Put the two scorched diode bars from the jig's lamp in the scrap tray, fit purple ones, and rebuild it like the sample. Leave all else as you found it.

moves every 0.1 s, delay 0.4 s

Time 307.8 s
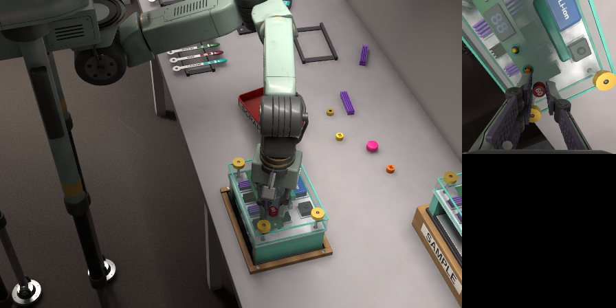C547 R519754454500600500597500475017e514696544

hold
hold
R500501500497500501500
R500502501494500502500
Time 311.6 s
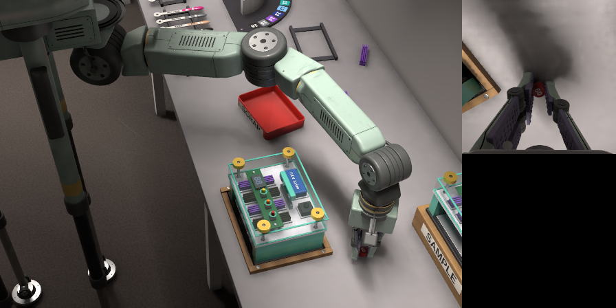C547 R565778446500600500597500475016e516715522

hold
hold
hold
hold
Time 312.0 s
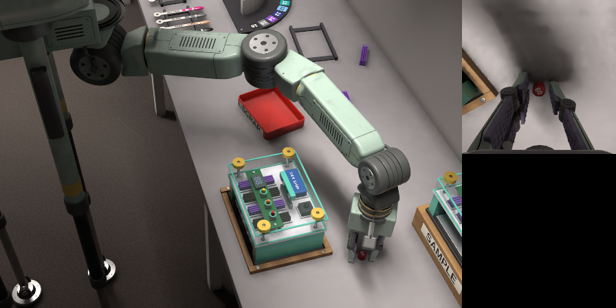C547 R565779446500600500597500475030e516716522

R500494500500505500500
R500485500500510500500
R500469500500515500500
R499458500500518500504
R496451502500519500500
R490449506500519500500
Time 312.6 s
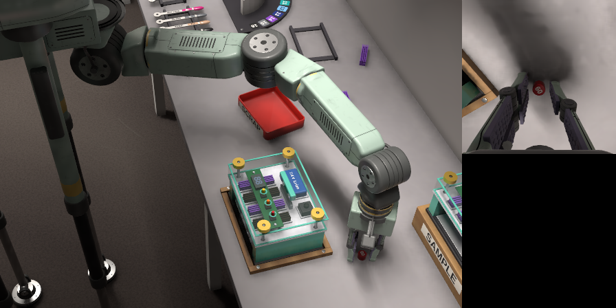C547 R565778446500600500595500470030e516716522

R480453513500520500500
R471461519500520500500
R464473523500519501500
R459482526501519501500
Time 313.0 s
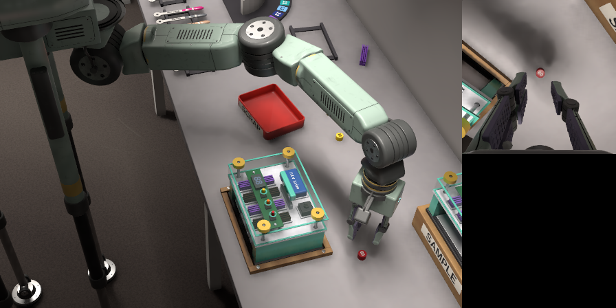C547 R564760446500600500584500446034e515708522

R455492528501520501500
R454498529500520501500
R454501529500519501500
R454501529500519501500
